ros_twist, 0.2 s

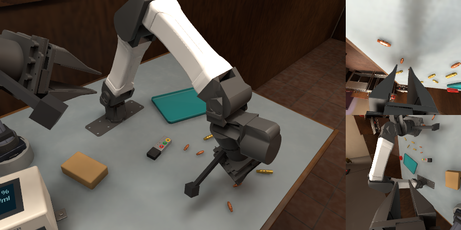R 296 76 327, 1 86 -50, 8 -50 -86, 26. L 478 302 35, 24 49 -84, -90 43 -1, 30. Camera 584 -111 527, -46 64 -62, 79 62 5

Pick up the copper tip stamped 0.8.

right_twist: {linear: {x: 0.002, y: -0.001, z: 0.001}, angular: {x: 0.00, y: 0.00, z: 0.00}}
right_gripper: {position: 0.026}
left_twist: {linear: {x: 0.009, y: -0.003, z: -0.037}, angular: {x: 0.00, y: 0.00, z: 0.00}}
left_gripper: {position: 0.030}
